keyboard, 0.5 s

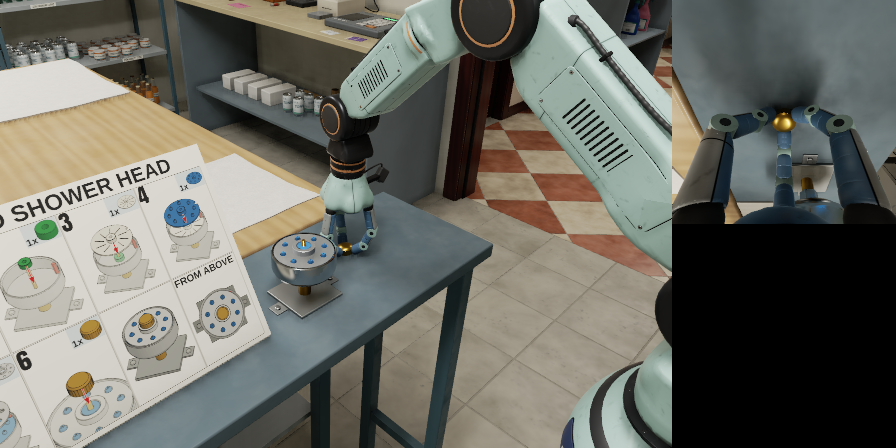R 25 575 853, 0 100 0, 25 0 -97, 21, tips 0 -19 146, 16 9 146, -16 10 146. Base. Camera 590, 1 53 85, 100 -1 0

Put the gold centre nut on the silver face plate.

> a4 r49 s8 q4 x15
